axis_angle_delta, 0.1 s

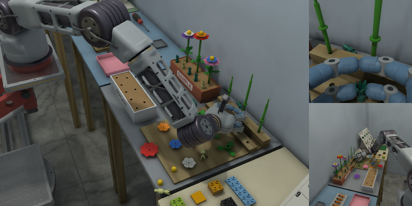R 845 -533 56, 85 37 -37, 40 -92 1, 0, tips 18 -8 131, 18 6 131, -18 13 131, -18 -12 130. Base. Camera 282 -1105 734, 33 69 -64, 90 -43 0

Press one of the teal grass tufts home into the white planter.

position: 0.0 0.0 0.2; thumb: 0.0 0.0 -0.1; index: 0.0 -0.3 -0.2; middle: 0.0 -0.3 -0.1; ring: 0.0 0.3 -0.1
